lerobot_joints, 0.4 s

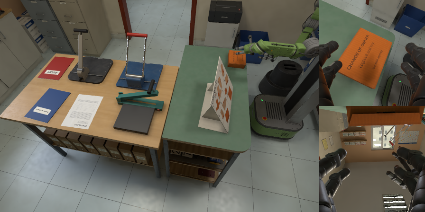R joints -63 -46 42 79 -76 -75 37, 417 -24 93, 100 1 -1, -1 100 0, 78, tips 19 -47 147, 18 47 147, -18 47 147, -18 -47 147. L joints 8 -13 86 26 87 -109 56, 564 66 167, 19 -76 -62, -92 -36 15, 106, tips 18 61 147, 18 -61 147, -18 -60 147, -18 60 147. Torso joints 771. Base. Camera 882 1388 1075, 18 -58 -79, -97 -22 -6
{"right_j1.pos": -63.4, "right_j2.pos": -45.9, "right_j3.pos": 42.3, "right_j4.pos": 78.6, "right_j5.pos": -76.1, "right_j6.pos": -74.7, "right_j7.pos": 37.2, "right_grip.pos": 62, "right_thumb_x.pos": 18.7, "right_thumb_y.pos": -47.1, "right_thumb_z.pos": 146.5, "right_index_x.pos": 18.4, "right_index_y.pos": 47.3, "right_index_z.pos": 146.7, "right_middle_x.pos": -18.4, "right_middle_y.pos": 47.2, "right_middle_z.pos": 146.8, "right_ring_x.pos": -18.4, "right_ring_y.pos": -47.2, "right_ring_z.pos": 146.6, "left_j1.pos": 8.0, "left_j2.pos": -13.5, "left_j3.pos": 85.8, "left_j4.pos": 25.5, "left_j5.pos": 86.9, "left_j6.pos": -109.4, "left_j7.pos": 56.4, "left_grip.pos": 84, "left_thumb_x.pos": 18.4, "left_thumb_y.pos": 60.7, "left_thumb_z.pos": 146.7, "left_index_x.pos": 18.4, "left_index_y.pos": -60.9, "left_index_z.pos": 147.0, "left_middle_x.pos": -18.4, "left_middle_y.pos": -60.2, "left_middle_z.pos": 146.5, "left_ring_x.pos": -18.4, "left_ring_y.pos": 60.4, "left_ring_z.pos": 146.8, "t1.pos": 770.8, "forward.pos": 0.0, "left.pos": 0.0, "turn_left.pos": 0.0}

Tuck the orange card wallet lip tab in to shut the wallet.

{"right_j1.pos": -65.5, "right_j2.pos": -48.5, "right_j3.pos": 42.8, "right_j4.pos": 81.3, "right_j5.pos": -74.7, "right_j6.pos": -77.6, "right_j7.pos": 37.5, "right_grip.pos": 63, "right_thumb_x.pos": 18.7, "right_thumb_y.pos": -46.9, "right_thumb_z.pos": 146.4, "right_index_x.pos": 18.4, "right_index_y.pos": 47.2, "right_index_z.pos": 146.8, "right_middle_x.pos": -18.4, "right_middle_y.pos": 47.4, "right_middle_z.pos": 146.7, "right_ring_x.pos": -18.4, "right_ring_y.pos": -47.3, "right_ring_z.pos": 146.8, "left_j1.pos": 7.9, "left_j2.pos": -13.6, "left_j3.pos": 85.8, "left_j4.pos": 25.6, "left_j5.pos": 86.8, "left_j6.pos": -109.3, "left_j7.pos": 56.4, "left_grip.pos": 84, "left_thumb_x.pos": 18.4, "left_thumb_y.pos": 60.9, "left_thumb_z.pos": 146.7, "left_index_x.pos": 18.4, "left_index_y.pos": -61.2, "left_index_z.pos": 147.0, "left_middle_x.pos": -18.4, "left_middle_y.pos": -60.5, "left_middle_z.pos": 146.4, "left_ring_x.pos": -18.4, "left_ring_y.pos": 60.4, "left_ring_z.pos": 147.3, "t1.pos": 770.8, "forward.pos": 0.0, "left.pos": 0.0, "turn_left.pos": 0.0}
